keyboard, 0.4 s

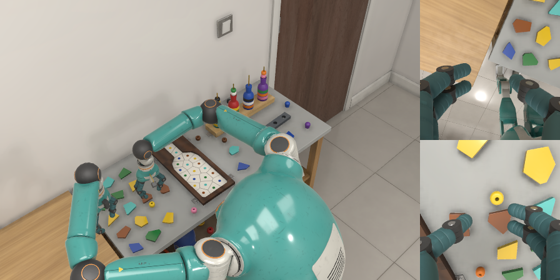R -286 1348 1050, 0 100 0, -88 0 -48, 42, tips 0 -30 145, 12 29 146, -12 29 147. L -390 1182 801, 0 100 0, 51 0 86, 45, tips 0 32 146, 12 -30 147, -12 -30 147. Base. Camera 1434, -3 71 70, 100 4 0

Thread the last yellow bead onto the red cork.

R> a5 f41 s8 q1 x1
